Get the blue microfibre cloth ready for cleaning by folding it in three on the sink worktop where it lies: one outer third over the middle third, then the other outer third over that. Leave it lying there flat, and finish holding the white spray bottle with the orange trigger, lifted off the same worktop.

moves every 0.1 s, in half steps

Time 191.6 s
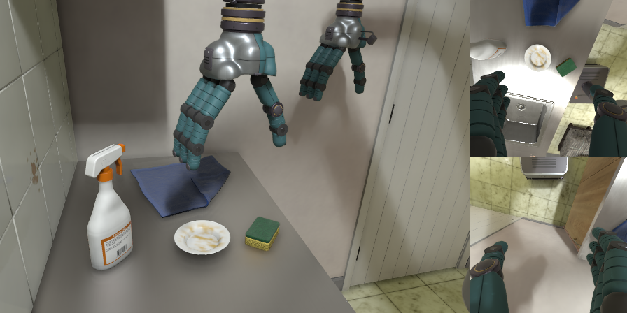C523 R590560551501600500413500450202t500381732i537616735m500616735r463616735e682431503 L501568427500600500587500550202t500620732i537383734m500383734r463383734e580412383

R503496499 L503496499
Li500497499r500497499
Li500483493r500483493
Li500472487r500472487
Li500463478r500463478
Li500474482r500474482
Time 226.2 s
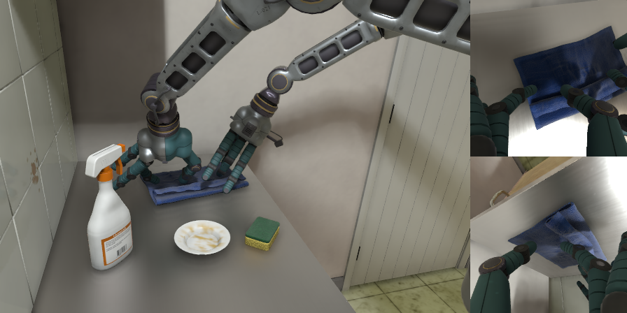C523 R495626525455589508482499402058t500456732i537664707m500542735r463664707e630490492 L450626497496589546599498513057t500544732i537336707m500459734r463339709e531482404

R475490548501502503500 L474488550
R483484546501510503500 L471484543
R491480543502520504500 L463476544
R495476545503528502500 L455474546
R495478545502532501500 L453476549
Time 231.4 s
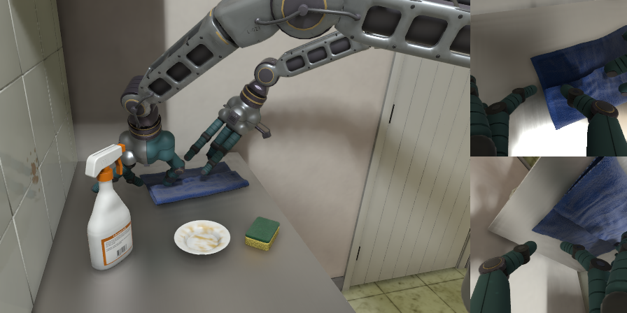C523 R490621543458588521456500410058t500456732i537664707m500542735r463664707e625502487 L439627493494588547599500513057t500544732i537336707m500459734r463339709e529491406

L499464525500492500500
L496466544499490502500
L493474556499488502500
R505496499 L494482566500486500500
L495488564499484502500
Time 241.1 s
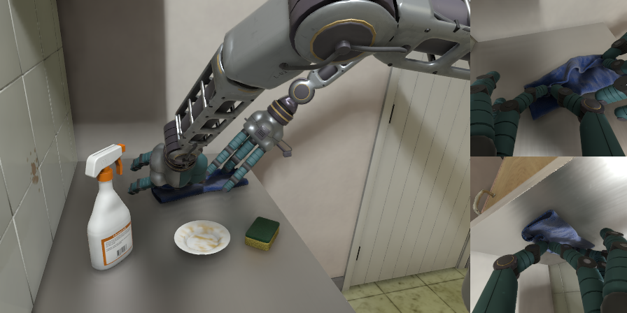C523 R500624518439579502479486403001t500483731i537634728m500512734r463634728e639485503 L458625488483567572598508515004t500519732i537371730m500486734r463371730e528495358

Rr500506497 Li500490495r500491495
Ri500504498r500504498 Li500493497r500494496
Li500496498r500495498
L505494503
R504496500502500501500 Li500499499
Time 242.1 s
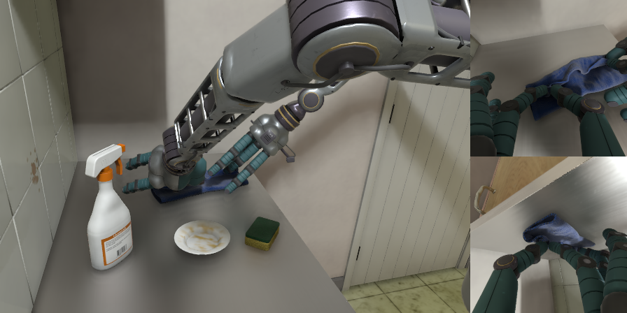C523 R502625518432573506479488403000t500483731i537636726m500512734r463636727e639481501 L456625487482563575598510516003t500518732i537365727m500487734r463363726e528501353

R515498502506500510500t500482501i500518489m500518501r500519488 L493496492509500505500t500516501i500483489m500483501r500482488
R509496501t500474501i500525483m500528501r500527480 L497494494t500524500i500479486m500473501r500479485
R510498499t500477500i500520485m500526501r500520485 L501496494t500522500i500479485m500476501r500481485
R508496498500500500500i500512490r500511490 L500494496i500486489
R510496499r500505496 L498496492t500506500r500494495
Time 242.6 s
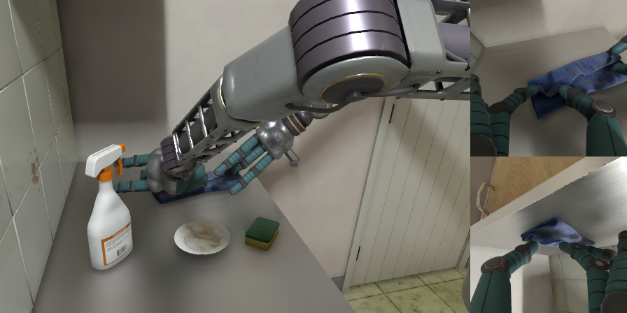C523 R504625519428569508480490403051t500459732i537660710m500538735r463661709e639479500 L455625486480560577598512516051t500541732i537340710m500461735r463340710e529506348

R511496497 L499496490i500498498
R514496496 L500496488i500495495
R515496495 L503494488
R513492494 L504492486
R516492488 L506490485i500494495
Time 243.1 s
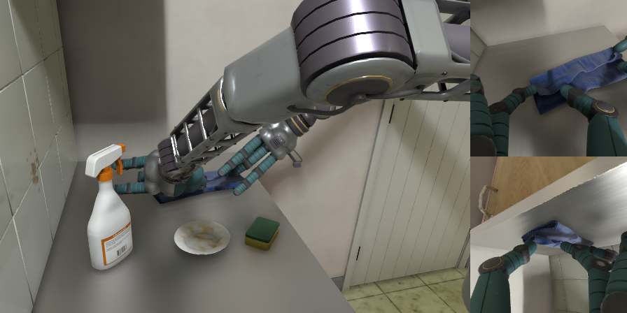C523 R506625518428569508480490403058t500456732i537664707m500542735r463664706e639477499 L454625483480560577598512516057t500544732i537340710m500459735r463336707e530506346

R518490485 L509490480
R518488480 L511488476i500496497
R517482478 L511482474
R517476475 L514474476i500502501
R516468477 L516468477i500497497
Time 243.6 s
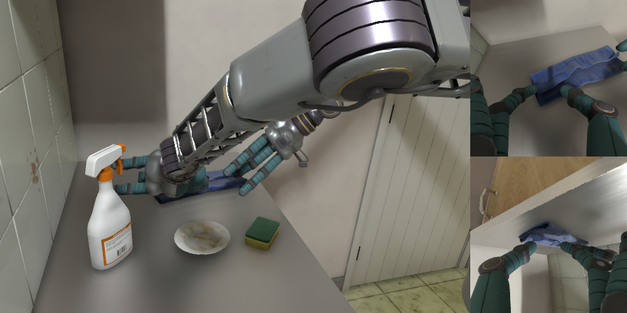C523 R511622513428569508480490403058t500456732i537664707m500542735r463664706e639471496 L456622477480560577598512516057t500544732i537340710m500459735r463336707e532502341

R514460480 L515460478i500496496
R513456482 L513456482i500496496
R512458484 L508460482492502502500i500496496
R513462482 L504464481483502506500i500496496
R514460480500500500500 L500462479471502511500i500496496e504384569
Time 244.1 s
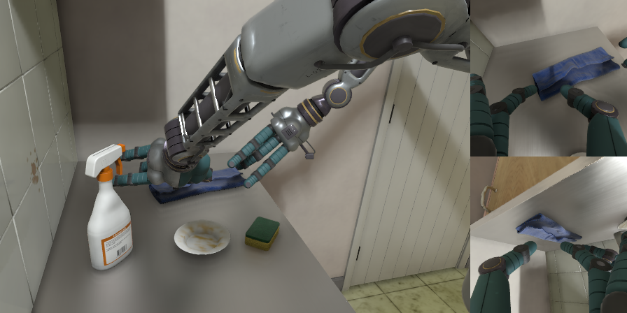C523 R513613509428569508480490403058t500456732i537664707m500542735r463664706e641461491 L458614473479562575598514516057t500544732i537342712m500459735r463336707e534489340

R517456478 L498462471462502513500e510366596
R519458479 L497462473461504512500i500496496e516366613
R516466479 L494468474461504512500i500492493e519382624
R512472484 L491474476462504510500e521400628
R511478485 L492480477464502510500e523416624
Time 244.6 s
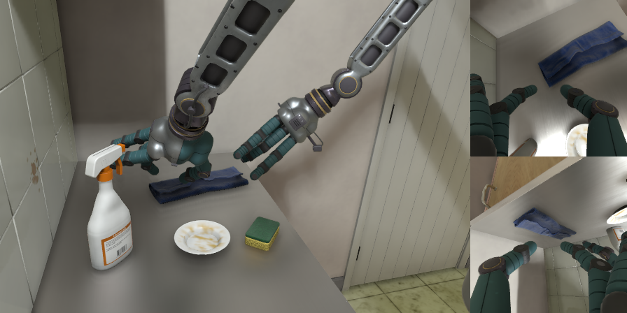C523 R517604504428569508480490403058t500456732i537664707m500542735r463664706e644452486 L457607466473579556596528508057t500544732i537342713m500459735r463336707e539459362

R511478485 L495480481465502508500i500494494e524432622
R513478485 L495480481465502508500e528442620
R512476486 L495478481465502508500e529452618
R511476488 L497480482470502508500i500494494e527462606
R509482489 L496482486474502508500i500494494e523474589
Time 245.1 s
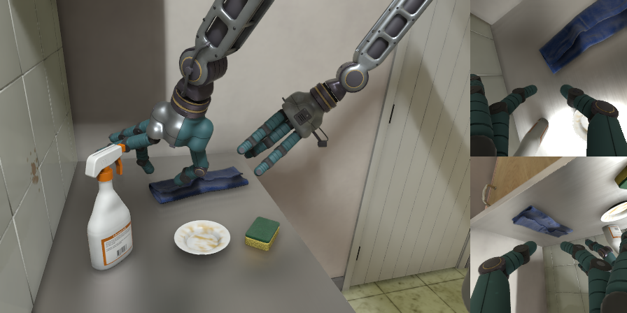C523 R519599500428569508479490403058t500456732i537664707m500542735r463664706e646447483 L455603460468589533594535496057t500544732i537340711m500459735r463336707e546445385

R507486492 L499486490481500505500
L500492496
L501494498495500501500
hold
hold
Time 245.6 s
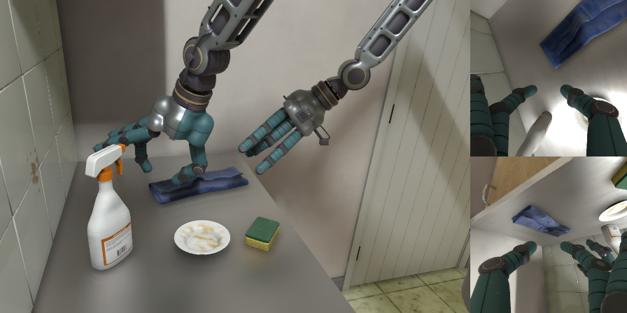C523 R520597499428569508479490403058t500456732i537664707m500542735r463664706e646445482 L454602458466591526593536492057t500544732i537340711m500459735r463336707e549442392

hold
L503496499
hold
hold
L504496498
hold
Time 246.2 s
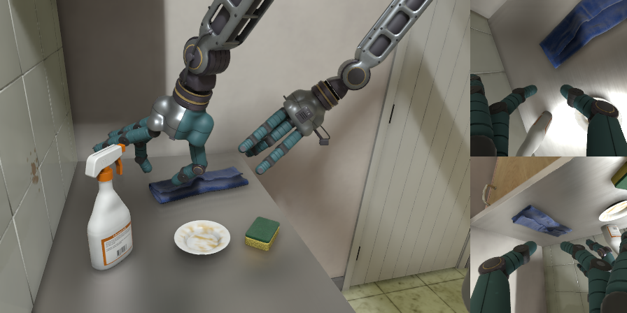C523 R520597499428569508479490403058t500456732i537664707m500542735r463664706e646445482 L454602458466591525593537492057t500544732i537340711m500459735r463336707e549442393

hold
L510500510502496497500t500502500m500498500
L517506523501490494500t500508500m500492500
R503496499 L526510538502486489500t500513500m500487500
L537512551502480485500t500517500m500483500
